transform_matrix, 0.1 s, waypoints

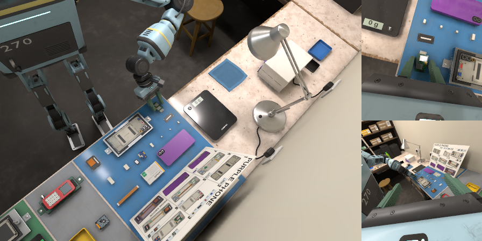R 376 -241 396, 29 92 -27, 95 -31 -2, 110. L 391 325 23, 52 16 -84, 29 -96 -1, 38. Base. Camera 810 57 1027, -28 29 -91, 50 86 12
right matrix: 0.103 0.950 0.294 0.376 0.253 -0.311 0.916 -0.241 0.962 -0.020 -0.272 0.396; gripper: 0.110
left matrix: 0.807 0.288 0.516 0.391 0.239 -0.958 0.160 0.325 0.540 -0.006 -0.841 0.023; gripper: 0.038
base: 0.000 0.000 0.000

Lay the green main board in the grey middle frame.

right matrix: 0.104 0.950 0.295 0.376 0.254 -0.312 0.916 -0.241 0.962 -0.020 -0.273 0.396
left matrix: 0.806 0.288 0.517 0.392 0.240 -0.958 0.160 0.325 0.541 -0.005 -0.841 0.021
